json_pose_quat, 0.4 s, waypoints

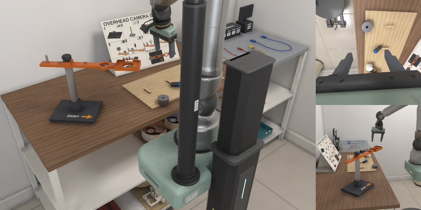R 388 -130 278, 10 -17 -98, 99 12 8, 74. Base. Camera -552 616 809, 66 -50 -56, -61 -79 -1
{"arm": {"position": [0.388, -0.130, 0.278], "rotation": [0.092, 0.663, 0.742, -0.031], "gripper": 0.074}, "base": [0.000, 0.000, 0.000]}

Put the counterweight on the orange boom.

{"arm": {"position": [0.382, -0.159, 0.194], "rotation": [0.124, 0.558, 0.818, -0.062]}}
